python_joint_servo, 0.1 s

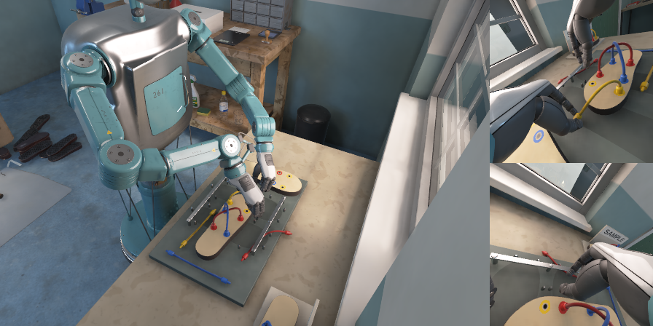R joints 74 34 -88 97 31 -80 102, 568 -170 89, 6 10 -99, 87 -49 0, 10, tips 15 29 124, 15 64 125, 6 43 74. L joints 49 12 -56 78 46 -52 25, 520 -47 40, -19 -33 -93, -87 50 0, 4, tips 15 -33 125, 16 -59 126, 6 -44 68. Torso joints 295. Base. Camera 806 -745 817, -33 68 -65, 89 46 3
right.servo_j([1.300, 0.598, -1.530, 1.694, 0.548, -1.398, 1.780])
right.gripper.move(0.010)
right.move_thumb(0.015, 0.029, 0.124)
right.move_index(0.015, 0.064, 0.125)
right.move_middle(0.006, 0.043, 0.074)
left.servo_j([0.848, 0.206, -0.982, 1.358, 0.795, -0.916, 0.433])
left.gripper.move(0.004)
left.move_thumb(0.015, -0.033, 0.125)
left.move_index(0.016, -0.059, 0.126)
left.move_middle(0.006, -0.044, 0.068)
torso.move(0.295)
base.move(0.000, 0.000, 0.000)

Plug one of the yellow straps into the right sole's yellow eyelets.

left.servo_j([0.847, 0.207, -0.982, 1.359, 0.794, -0.915, 0.433])
left.gripper.move(0.007)
left.move_thumb(0.015, -0.030, 0.125)
left.move_index(0.016, -0.062, 0.126)
